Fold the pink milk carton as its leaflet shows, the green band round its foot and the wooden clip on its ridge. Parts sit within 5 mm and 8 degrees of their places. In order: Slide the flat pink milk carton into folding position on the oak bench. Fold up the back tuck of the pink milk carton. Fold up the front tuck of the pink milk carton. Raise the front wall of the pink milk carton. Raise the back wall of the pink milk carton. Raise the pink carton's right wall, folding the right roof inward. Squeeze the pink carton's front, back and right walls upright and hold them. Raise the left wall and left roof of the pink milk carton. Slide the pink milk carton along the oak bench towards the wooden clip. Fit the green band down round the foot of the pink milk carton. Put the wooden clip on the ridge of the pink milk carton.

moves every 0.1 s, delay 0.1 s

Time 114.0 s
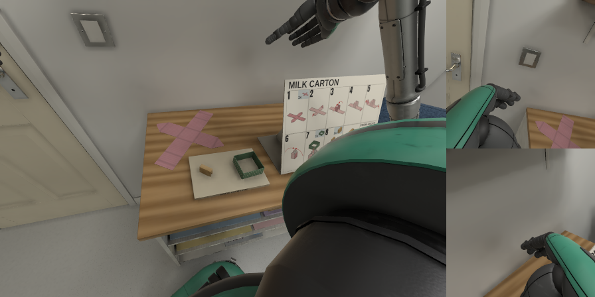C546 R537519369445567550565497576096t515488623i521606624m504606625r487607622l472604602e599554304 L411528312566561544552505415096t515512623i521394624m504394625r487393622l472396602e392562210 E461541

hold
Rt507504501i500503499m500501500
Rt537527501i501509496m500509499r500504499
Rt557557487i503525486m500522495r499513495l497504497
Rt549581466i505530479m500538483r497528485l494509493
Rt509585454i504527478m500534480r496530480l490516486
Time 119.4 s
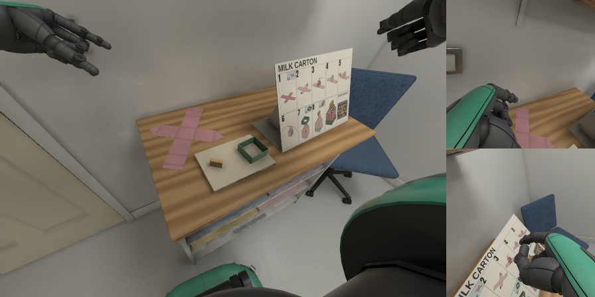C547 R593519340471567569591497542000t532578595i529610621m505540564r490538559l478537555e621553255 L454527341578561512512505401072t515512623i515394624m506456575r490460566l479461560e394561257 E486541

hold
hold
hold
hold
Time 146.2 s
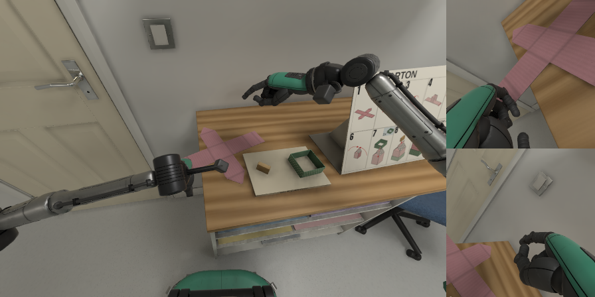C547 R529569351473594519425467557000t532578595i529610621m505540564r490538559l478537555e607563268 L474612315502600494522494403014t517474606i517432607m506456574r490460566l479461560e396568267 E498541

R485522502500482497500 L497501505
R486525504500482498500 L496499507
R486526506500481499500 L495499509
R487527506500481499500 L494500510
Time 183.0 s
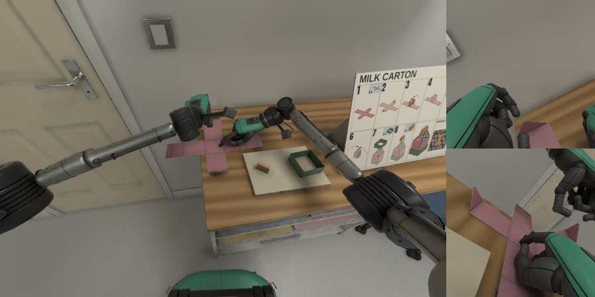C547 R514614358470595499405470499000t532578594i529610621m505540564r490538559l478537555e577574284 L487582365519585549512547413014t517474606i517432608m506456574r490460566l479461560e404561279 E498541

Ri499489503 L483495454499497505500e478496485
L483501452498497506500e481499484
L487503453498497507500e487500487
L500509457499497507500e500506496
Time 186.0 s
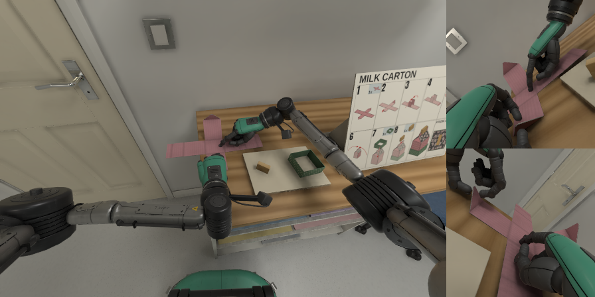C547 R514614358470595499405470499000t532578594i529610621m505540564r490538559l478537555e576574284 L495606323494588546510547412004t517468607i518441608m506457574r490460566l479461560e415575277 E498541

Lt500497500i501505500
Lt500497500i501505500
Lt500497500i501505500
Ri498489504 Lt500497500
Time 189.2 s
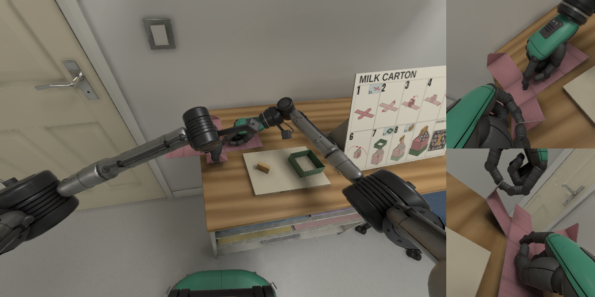C547 R514614358470595499405470498000t532578594i529610621m505540564r490538559l478537555e576574284 L495594330515598489512487402000t518462606i520449608m506455562r490458556l478459551e414569281 E498541

L498487518487498486500
L497488519489497485500
L497491520490496485500
L497494520490495485500
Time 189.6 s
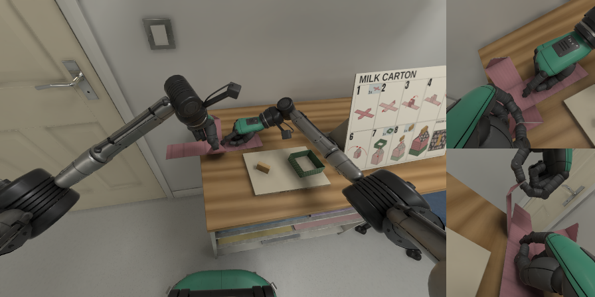C547 R514614358470595499405470498000t532578594i529610621m505540564r490538559l478537555e577574284 L495589337535590474511468406000t518462606i520450608m506455562r490458556l478459551e415569281 E498541

L497496521489495486500
L497498522487494487500
L498501522486494489500
L498503522485495491500
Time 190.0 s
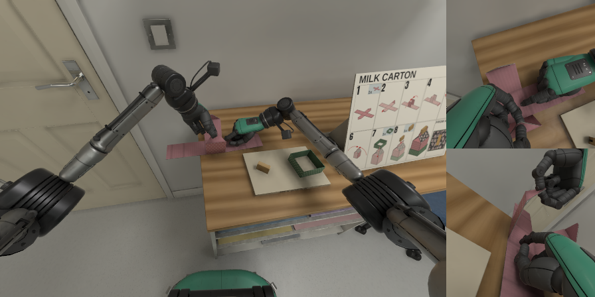C547 R514614358470595500405470499000t532578594i529609622m505540564r490538559l478537555e577574284 L494587346553575462510450414000t518462606i520450608m506455562r490458556l478459551e418569283 E498541

Ri499489503 L498506522484496493500
L498509522483497494500
L498510521483497495500
L499511520483497495500
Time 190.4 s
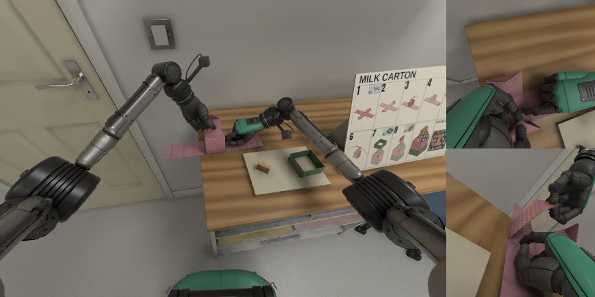C547 R514614358470595500405470499000t532578594i529609621m505540564r490538559l478537555e577574284 L493588354562559448508429430000t518463605i520450608m506455562r490458556l478459551e426565288 E498541

Ri499490503 L500509516487497496500
L500507511491498498500
Ri498490503
hold
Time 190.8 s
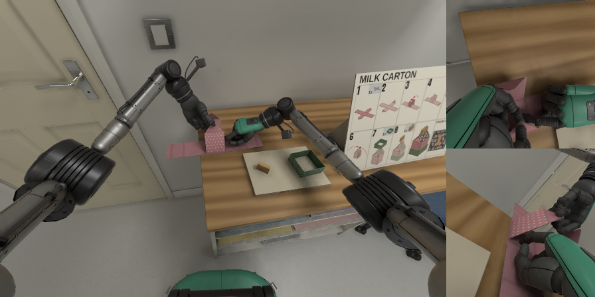C547 R514614358470595499405470499000t532578594i529610621m505540564r490538559l478537555e577574284 L493590358566548442506419441000t518463605i520450608m506455562r490458556l478459551e433560292 E498541

L502500496503501501500
L503498491506502502500
L504495483510502504500
L504493475514503505500e473517485
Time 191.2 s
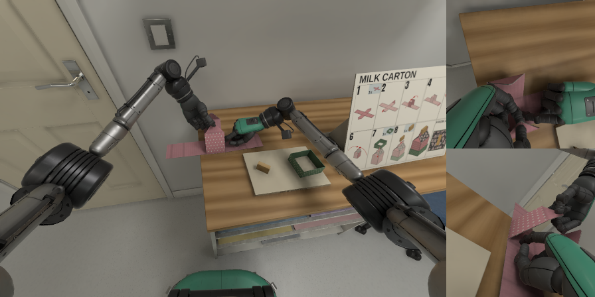C547 R514614358470595499405470499000t532578594i529610621m505540564r490538559l478537555e577574284 L493588355564554445507424435000t518463605i520450608m506455562r490458556l478459551e429564290 E498541

L505495469516504506500e471516483
L505498468516505507500
Ri499490503 L505501471515505507500
L504503476514504507500
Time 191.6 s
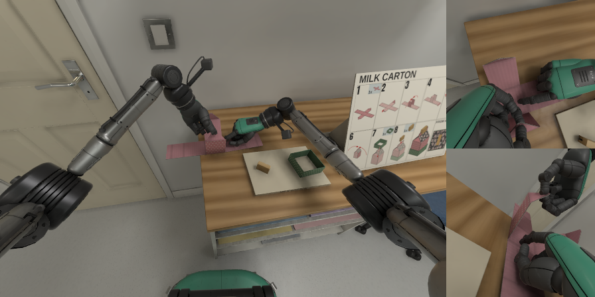C547 R514614358470595499405470499000t532578594i529610621m505540564r490538559l478537555e577574284 L495587343556571456510442419000t518463606i520450608m506455562r490458556l478459551e418569283 E498541

L502503483511503505500
L501502489508503504500t501494497i501507495
Ri498490504 L501501495t500498499i500503498
Lt500501500i501500500
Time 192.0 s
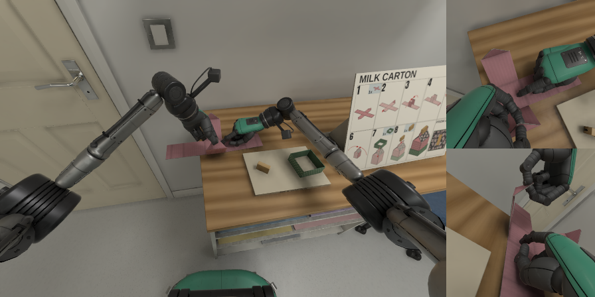C547 R514614358470595499405470499000t532578594i529610621m505540564r490538559l478537555e576574284 L495589338550579464510453412000t517463606i519450608m506455562r490458556l478459551e414571280 E498541

L500500500500500500500t500501500i500499500
Lt500502500i500498500
Lt500503499i499497500
Lt500506500i499493500m500501502r500501501l500501501
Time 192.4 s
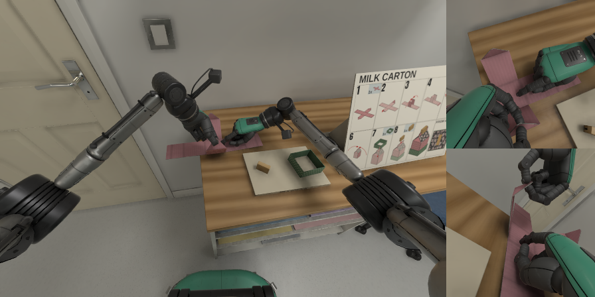C547 R514614358470595499405470499000t532578594i529610621m505540564r490538559l478537555e577574284 L495589338550579464510454412000t517465606i520448608m506455562r490458556l478459551e414571280 E498541

Ri499490503 Lt500510501i499486500m500501505r501503503l501502503
Lt500509502i499487500m500501506r500501506l501502505
Lt500505500i499492500m500500506r500501505l500500504
Lt500500499i499497500m500500506l500500502
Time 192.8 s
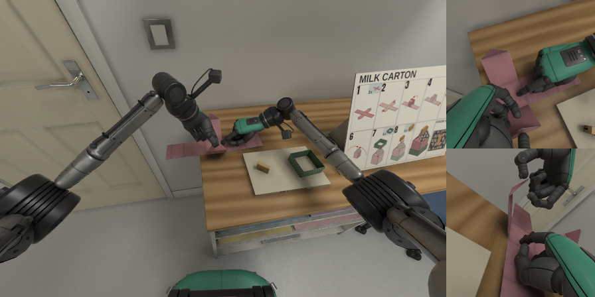C547 R514614358470595499405470499000t532578594i529610621m505540564r490538559l478537555e577574284 L495589338550579464510453412016t517475607i518433608m506456569r490460561l478460556e414571280 E498541

Lt500498500m500500505r500500502l500500502
Lr500500502
Ri498489503 Lr500500502
Lr500500502l501500502
Lr500500502
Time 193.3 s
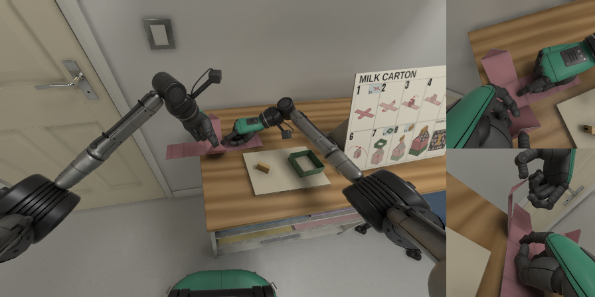C547 R514614358470595499405470499000t532578594i529610621m505540564r490538559l478537555e577574284 L495589338550579464510453412014t517473607i518433608m506456574r490460565l479461558e414571280 E498541

L499500502
L495494504
L491487507
L485482509502502500500
L481481509505504499500
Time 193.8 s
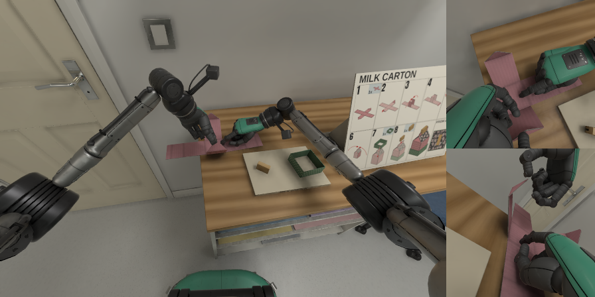C547 R514614358470595499405470499000t532578594i529610621m505540564r490538559l478537555e576574284 L493585339550579464510454412014t517473607i518433608m506456574r490460566l479461559e413569280 E498541

L480487504509508499500
L481494500512510499500
L482499497513511499500
L482500497513512499500
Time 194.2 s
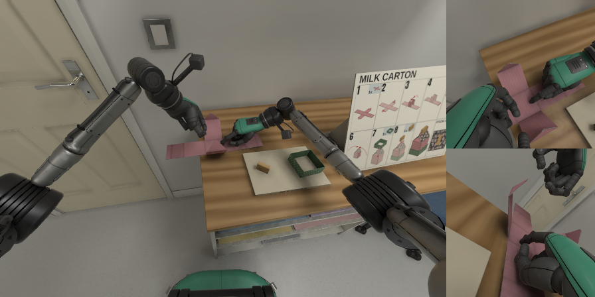C547 R514614358470595499405470498000t532578594i529610621m505540564r490538559l478537555e576574284 L484581341546583470499467406014t517473607i518433608m506456574r490460566l479461559e405569276 E498541

Ri499489504 L482501497514512499500
L482501497514512499500
L482501496514511499500
L483500497513510498500
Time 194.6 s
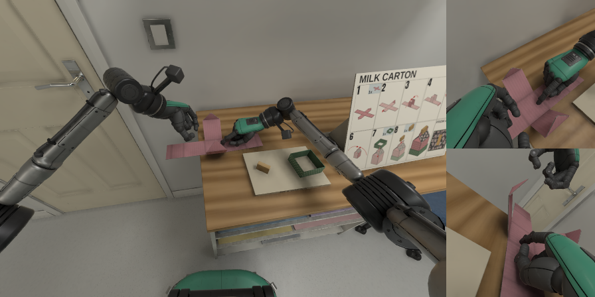C547 R514614358470595499405470499000t532578594i529610621m505540564r490538559l478537555e576574284 L477581339543588480482487403014t517473607i518433608m506456574r490460566l479461559e396569267 E498541

L489501498508507499500
hold
hold
hold
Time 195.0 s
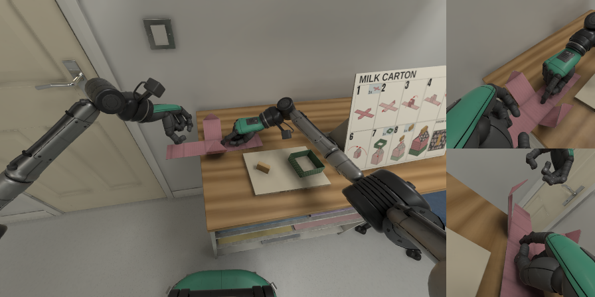C547 R514614358470595499405470499000t532578594i529610622m505540564r490538559l478537555e577574284 L473581338542590486474497404014t517473607i518433608m506456574r490460566l479461559e393569263 E498541

Ri498489503 L493500500505505499500
L485500498511509499500
L481502497513511499500
L482503497514512498500
